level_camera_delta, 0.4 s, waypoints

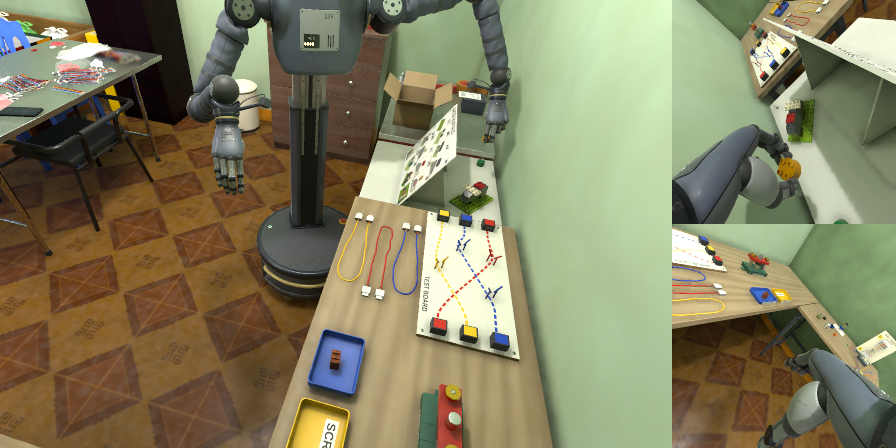R -225 584 822, 0 100 0, 18 0 -98, 96, tips 15 -12 123, 21 106 124, 4 106 125, -13 107 122, -28 104 102. L 637 661 1288, 15 99 6, 20 -9 98, 25, tips 15 -27 124, 24 -68 126, 7 -66 125, -10 -43 56, -22 -42 51. Base. Camera 845, 4 67 74, 100 -7 0

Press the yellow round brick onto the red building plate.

R500500500 L488468456500454501485t503484496i498510498m499506498r500500500l500500500
